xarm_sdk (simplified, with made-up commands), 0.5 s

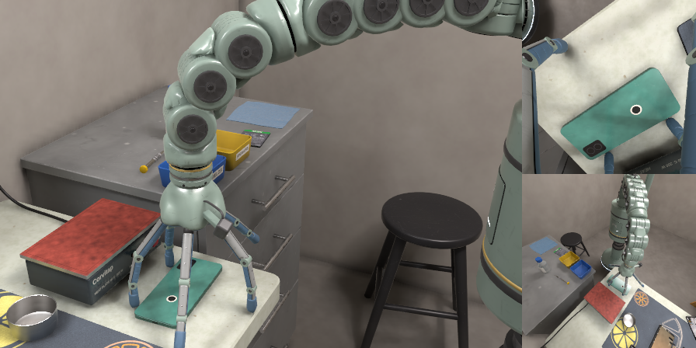R 537 354 13, 0 0 -100, 100 7 0, 172, tips 0 -92 191, 137 -45 167, 54 75 191, -55 75 191, -138 -45 165. Camera 148 977 580, 37 -82 -45, -91 -42 1
arm.set_servo_cartesian([536.9, 353.6, 12.8, 179.7, 0.1, 94.0])
arm.set_gripper_position(804)
arm.move_thumb(0.0, -91.8, 191.0)
arm.move_index(137.0, -44.5, 166.9)
arm.move_middle(54.5, 75.0, 191.5)
arm.move_ring(-54.6, 75.1, 191.5)
arm.move_little(-138.4, -45.0, 165.4)

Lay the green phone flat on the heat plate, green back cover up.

arm.set_servo_cartesian([556.5, 355.0, 15.1, 179.8, 0.1, 93.9])
arm.set_gripper_position(679)
arm.move_thumb(0.0, -79.6, 191.0)
arm.move_index(138.8, -44.9, 165.1)
arm.move_middle(45.0, 62.5, 191.7)
arm.move_ring(-45.1, 62.7, 191.6)
arm.move_little(-137.9, -44.8, 165.6)
